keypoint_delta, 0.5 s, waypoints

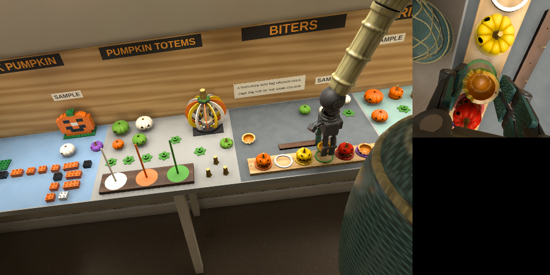R 354 980 972, 0 100 0, -8 0 100, 57. Base. Camera 1054, -8 67 74, 99 12 0

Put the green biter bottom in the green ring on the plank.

R503512498500500504502501495 B500500499
